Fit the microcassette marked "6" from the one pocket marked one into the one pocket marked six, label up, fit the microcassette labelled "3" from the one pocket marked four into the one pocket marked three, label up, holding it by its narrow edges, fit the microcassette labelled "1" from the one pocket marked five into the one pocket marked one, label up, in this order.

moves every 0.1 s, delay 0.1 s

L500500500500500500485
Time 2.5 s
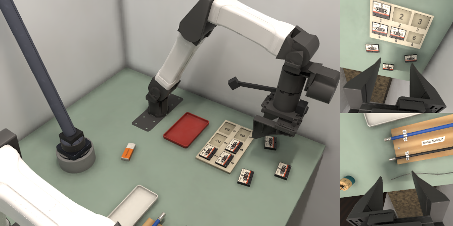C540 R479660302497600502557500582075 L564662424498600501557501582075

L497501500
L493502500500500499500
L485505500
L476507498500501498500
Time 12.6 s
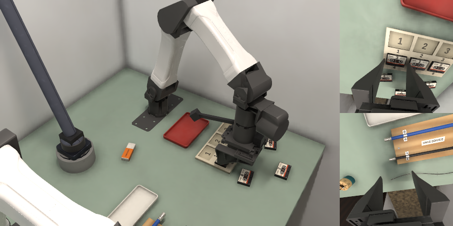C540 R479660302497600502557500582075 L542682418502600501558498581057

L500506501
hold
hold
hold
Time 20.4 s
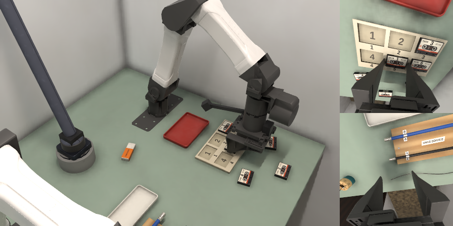C540 R480660302497600502557500582075 L550684431502600502558498581057

L499502501500499500489
hold
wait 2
L500499501
L500496501500500500496
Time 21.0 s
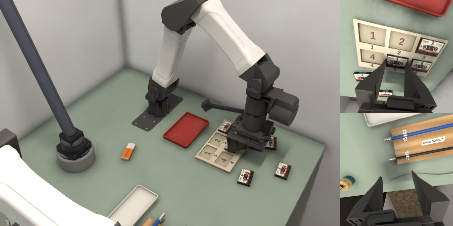C540 R480660302497600502557500582075 L550684431502600502558498582049

L501492500
L502488499
L497486497
L487486495500500497500
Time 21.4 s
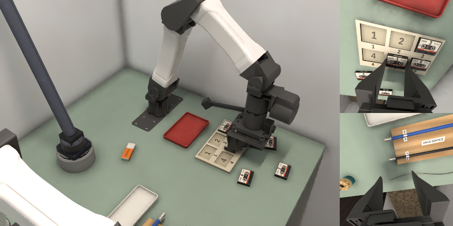C540 R479660302497600502557500582075 L549681430501600502558498581049

L475487491500501495500
L462489486500501493500
L459495487500501494500
L464502490500500495500
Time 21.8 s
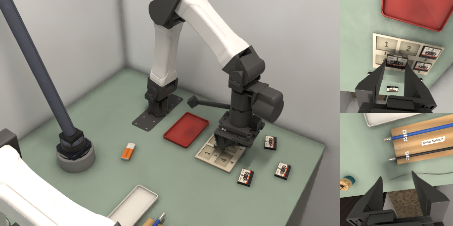C540 R480660302497600502557500582075 L539677426508600502558494581049

L476507495500500496500
L488509498500500498500
L496507500
hold
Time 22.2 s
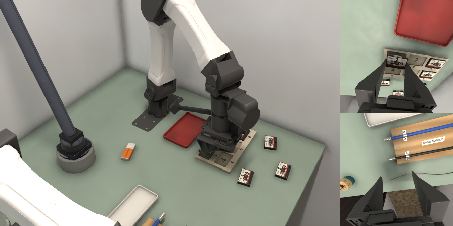C540 R479660302497600502557500582075 L531680425511599502558492581049

L499501500
L499500500501500500500
hold
hold
hold
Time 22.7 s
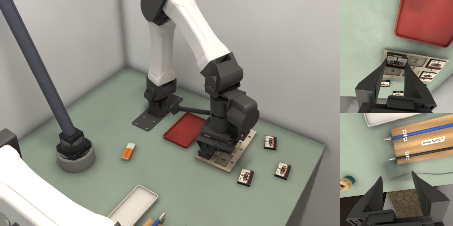C540 R480660302497600502557500582075 L531680425511599502558492581049

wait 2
L502503500499499500500
L503506501
L502508501
L500507501500500500500
L497505500499500500500
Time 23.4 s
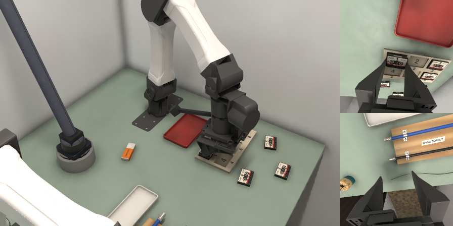C540 R480660302497600502557500582075 L531682424511599501558493581049

L495503499
L496503500500500503500
L499503500500500506500
L500504500500500508500
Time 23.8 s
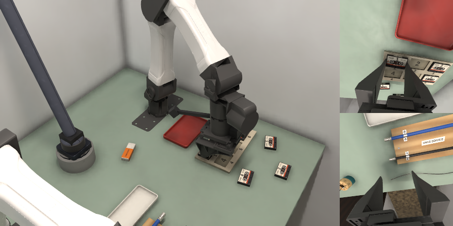C540 R480660302497600502557500582075 L531683425509600500558494581049

L502503500500500507500
L502502500500500505500
hold
hold
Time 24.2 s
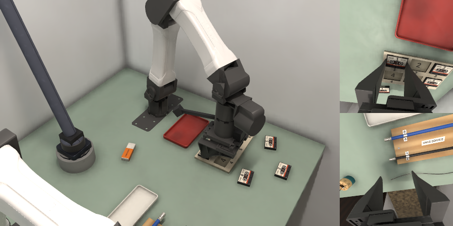C540 R480660302497600502557500582075 L531684425501600501558499581049

L501501499500500500510
L501501499500500500508
L502500500
L501496501
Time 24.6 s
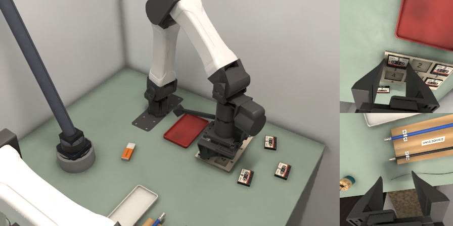C540 R480660302497600502557500582075 L531684425501600500558499581057

L500491501
L500483501
L501474500
L501466499
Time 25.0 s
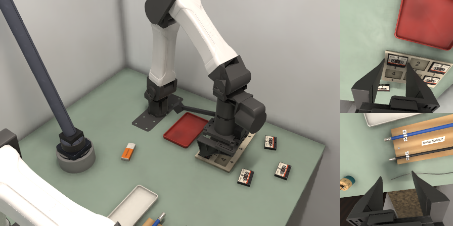C540 R480660302497600502557500582075 L530680425501600501558499581057

L501462499
L501463500
L500465501
L500472501
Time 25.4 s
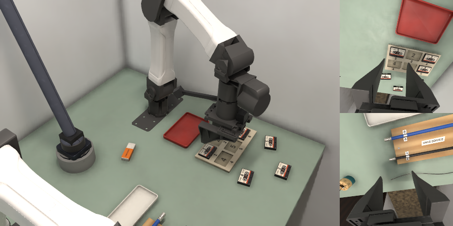C540 R480660302497600502557500582075 L531666425501600501558499581057

L501480500
L501489500
L501494500
hold
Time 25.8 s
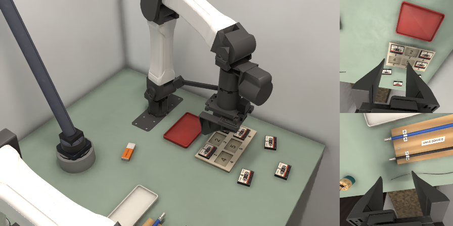C540 R480660302497600502557500582075 L531661425501600501558499581057

hold
hold
hold
hold
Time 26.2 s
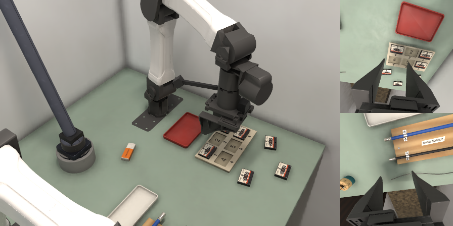C540 R480660302497600502557500582075 L531661425501600501558499581057

hold
hold
hold
hold
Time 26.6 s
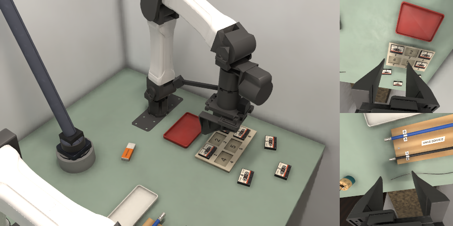C540 R480660302497600502557500582075 L531661425501600501558499581057

done
